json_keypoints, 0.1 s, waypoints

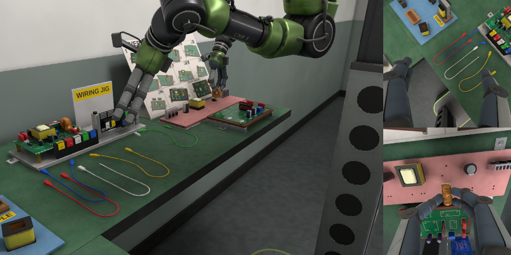R 479 -172 88, 0 -1 -100, 0 -100 1, 13, tips 0 -15 145, 12 15 147, -12 15 146. L 283 489 214, 30 40 -87, 73 -68 -6, 126, tips 0 75 145, 12 -74 147, -12 -74 147. Base. Camera -206 908 418, 56 -74 -37, -80 -60 1
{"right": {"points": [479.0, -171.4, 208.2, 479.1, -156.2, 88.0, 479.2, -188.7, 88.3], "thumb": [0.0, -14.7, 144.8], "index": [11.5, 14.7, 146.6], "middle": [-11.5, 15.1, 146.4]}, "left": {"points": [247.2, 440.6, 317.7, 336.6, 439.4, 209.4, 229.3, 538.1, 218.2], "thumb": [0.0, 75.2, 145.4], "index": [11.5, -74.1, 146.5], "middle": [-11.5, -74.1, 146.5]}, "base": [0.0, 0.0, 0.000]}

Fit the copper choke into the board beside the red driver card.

{"right": {"points": [402.3, -177.2, 205.9, 403.7, -166.8, 86.0, 403.8, -186.8, 85.9], "thumb": [0.0, -7.4, 142.2], "index": [11.5, 8.0, 144.4], "middle": [-11.5, 9.4, 144.7]}, "left": {"points": [246.4, 441.1, 317.6, 336.3, 439.8, 209.6, 229.0, 538.6, 217.9]}, "base": [-0.1, 0.1, 0.001]}
